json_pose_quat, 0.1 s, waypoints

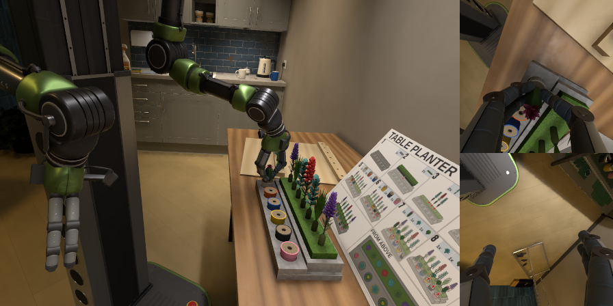R 136 -267 119, 7 -35 -93, 89 -40 22, 126, tips 0 -75 146, 12 74 147, -12 74 147. L 358 260 73, -4 -6 -100, 62 78 -7, 8, tips 0 13 145, 12 -11 146, -12 -14 147. Base. Camera 542 -451 453, -38 83 -40, 89 44 6
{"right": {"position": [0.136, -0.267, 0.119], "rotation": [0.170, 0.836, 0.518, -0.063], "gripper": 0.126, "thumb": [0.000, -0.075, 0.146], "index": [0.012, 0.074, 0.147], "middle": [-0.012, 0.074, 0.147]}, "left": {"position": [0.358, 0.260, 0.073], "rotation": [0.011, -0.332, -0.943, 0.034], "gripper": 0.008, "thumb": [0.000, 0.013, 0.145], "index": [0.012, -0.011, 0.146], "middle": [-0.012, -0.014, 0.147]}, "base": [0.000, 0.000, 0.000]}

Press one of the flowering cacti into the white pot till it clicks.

{"right": {"rotation": [0.170, 0.837, 0.516, -0.063]}, "left": {"position": [0.357, 0.259, 0.075], "rotation": [0.015, -0.327, -0.944, 0.038], "gripper": 0.000, "thumb": [0.000, -0.009, 0.134], "index": [0.012, 0.006, 0.138], "middle": [-0.012, 0.006, 0.139]}}
